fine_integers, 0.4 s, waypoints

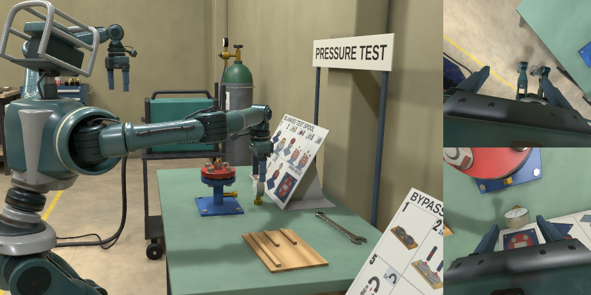R 604 -285 106, 1 1 -100, 51 86 1, 79. L 390 284 378, 0 0 -100, 0 -100 0, 110. Base. Camera -413 -1280 499, 64 74 -21, 76 -65 0
60369,-28505,10574,8331,30253,158,7851,39047,28394,37793,31413,13,13,11000,0,0,0

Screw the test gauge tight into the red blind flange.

60375,-28468,5916,8325,30252,160,7851,39052,28394,37791,31413,14,10,11000,-8,-12,-1
